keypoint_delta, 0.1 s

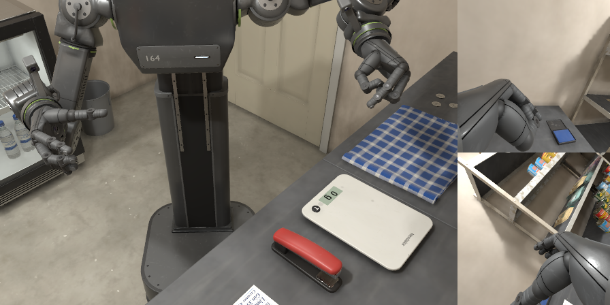R -219 366 499, 96 -12 -26, -26 2 -97, 81, tips 13 -10 103, 18 89 104, 3 90 105, -11 90 102, -24 88 86. L 215 358 555, -48 54 -69, -76 13 64, 0, tips 18 -37 67, 14 -41 104, 6 -37 62, -8 -34 56, -18 -32 50. Camera 673, -1 63 77, 100 2 0

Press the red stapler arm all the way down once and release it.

R500500500500500500500500500 L487524470506519515501514512t501500500i500500500m500501501r500500501l500500500
